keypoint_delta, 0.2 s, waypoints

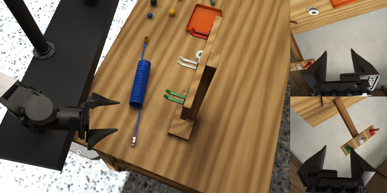R -95 644 266, 98 20 3, 10 -60 79, 75. L 117 667 811, 87 25 -42, 46 -14 87, 75. Camera 890, -1 89 45, 100 2 0

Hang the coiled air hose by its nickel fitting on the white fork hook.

hold
